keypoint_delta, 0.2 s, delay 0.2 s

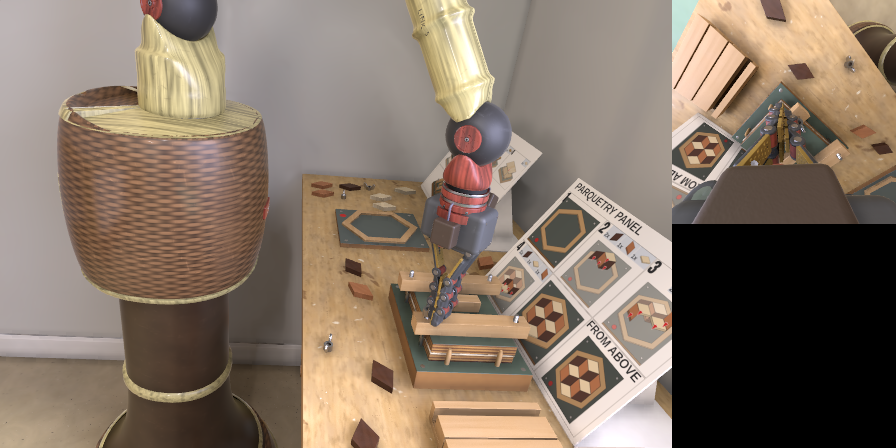R 202 427 618, 1 100 0, -76 1 65, 0. Base. Camera 556, 4 43 90, 100 -10 0

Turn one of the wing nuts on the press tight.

R459500522500500499500500499 B500500500
